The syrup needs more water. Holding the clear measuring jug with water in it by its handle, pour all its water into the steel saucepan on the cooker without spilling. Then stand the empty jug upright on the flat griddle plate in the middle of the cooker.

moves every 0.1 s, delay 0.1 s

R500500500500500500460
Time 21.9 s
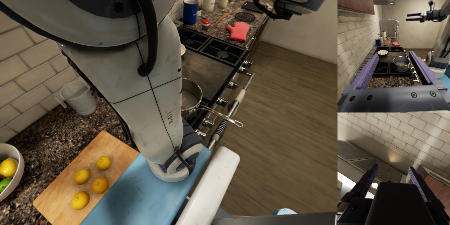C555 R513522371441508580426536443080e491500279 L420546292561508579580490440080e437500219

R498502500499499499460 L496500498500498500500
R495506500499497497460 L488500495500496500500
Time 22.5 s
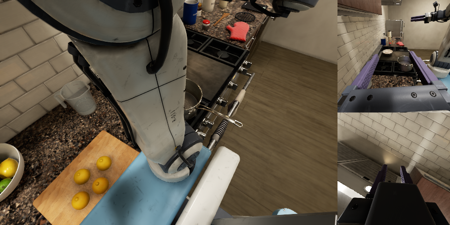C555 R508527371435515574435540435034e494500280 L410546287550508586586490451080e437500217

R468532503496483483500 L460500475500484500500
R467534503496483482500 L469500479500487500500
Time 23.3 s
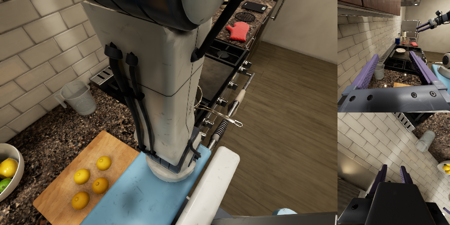C555 R486550373426549546483552416034e501499281 L398546279534508594594489466080e436500215

R465538498500485479500
R465538497500486479500
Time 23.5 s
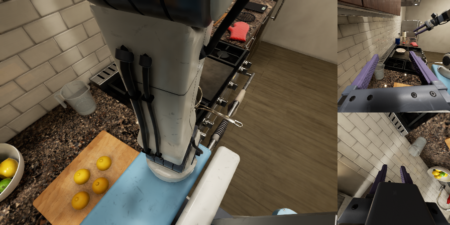C555 R481554373428556541493553415034e501499281 L398546279534508594594489467080e436500215

R465538495500486479500
R466537493501486479500
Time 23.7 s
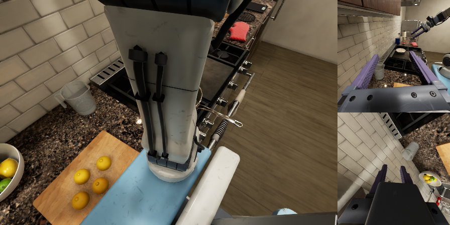C555 R474562372433566534509553415034e503499282 L398546279534508594594489466080e436500215

R467536492502486479500
R467536491502486479500
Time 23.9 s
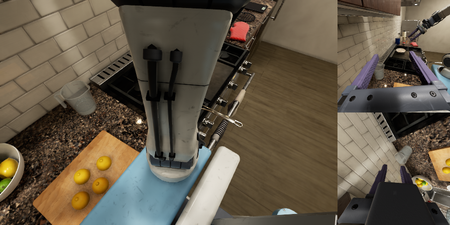C555 R469568371439574529522551417034e504499283 L398546279534508594594489466080e436500215

R466535490503486480500
R466535489504486480500
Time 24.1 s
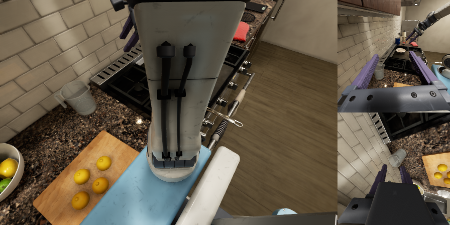C555 R463574370446580526534549420034e505499285 L398546279534508594594489466080e436500215

R465533488505486480500
R464532487506485481500
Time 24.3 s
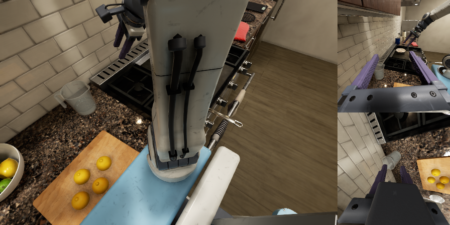C555 R458580368454585524546546424034e505498287 L398546279534508594594490466080e436500215

R462531487507484482500
R461530486507483483500
